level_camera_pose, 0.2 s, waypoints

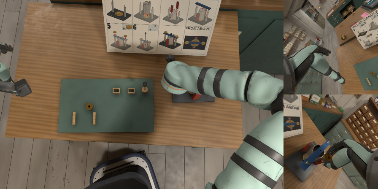R 187 806 217, -1 100 -1, 99 1 15, 23, tips 13 20 104, 20 55 105, 5 56 105. L -270 479 162, 0 100 0, 33 0 -95, 81, tips 13 10 103, 18 -89 104, 3 -90 105. Base. Camera 1829, 0 98 22, 100 0 0
R547701304499600499599501515023t500500500i500500500m500500500 L432620290500600500533500405081t500500500i500500500m500500500 B500500500

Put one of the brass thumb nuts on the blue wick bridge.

R561701310500600500596500527009t501512497i499494498m500494498 L432620290500600500532500405081 B501500500
